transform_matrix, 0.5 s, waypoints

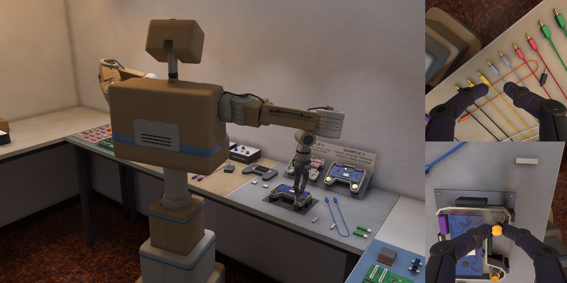R 187 -475 82, 0 0 -100, -97 24 0, 11, tips 0 -13 146, 0 15 147. L 316 315 142, 0 0 -100, 75 66 0, 18, tips 0 18 146, 0 -17 146. Base. Camera -1162 -710 793, 85 40 -35, 42 -91 0
right matrix: -0.239 -0.971 0.000 0.187 -0.971 0.239 -0.004 -0.475 0.004 -0.001 -1.000 0.082; gripper: 0.011; thumb: 0.000 -0.013 0.146; index: 0.000 0.015 0.147
left matrix: -0.657 0.754 0.003 0.316 0.754 0.657 0.001 0.315 -0.001 0.003 -1.000 0.142; gripper: 0.018; thumb: 0.000 0.018 0.146; index: 0.000 -0.017 0.146
base: 0.000 0.000 0.000

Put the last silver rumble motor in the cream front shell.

right matrix: -0.230 -0.973 0.001 0.185 -0.973 0.230 0.003 -0.476 -0.003 -0.001 -1.000 0.059; gripper: 0.000; thumb: 0.000 -0.010 0.145; index: 0.000 0.010 0.145
left matrix: -0.651 0.759 0.006 0.317 0.759 0.651 0.004 0.315 -0.001 0.007 -1.000 0.141; thumb: 0.000 0.017 0.146
